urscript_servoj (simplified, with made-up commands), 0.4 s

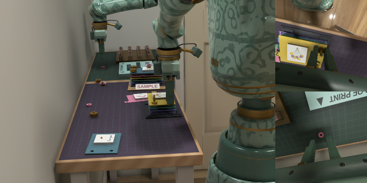R joints 57 65 -54 69 106 -99 38, 484 -538 59, 0 0 -100, 13 99 1, 29. L joints 99 31 -122 126 93 -76 112, 336 123 50, 0 0 -100, 14 99 0, 16. Torso joints 320. Base. Camera 589 1147 406, -15 -94 -30, -98 17 -5
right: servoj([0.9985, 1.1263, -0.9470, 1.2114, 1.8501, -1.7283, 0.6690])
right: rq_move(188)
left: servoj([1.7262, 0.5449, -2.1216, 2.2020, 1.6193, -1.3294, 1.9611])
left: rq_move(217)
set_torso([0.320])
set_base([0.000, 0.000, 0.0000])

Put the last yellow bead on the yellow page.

left: servoj([1.7251, 0.5439, -2.1213, 2.1991, 1.6202, -1.3289, 1.9590])
left: rq_move(182)
set_base([0.000, 0.000, 0.0003])
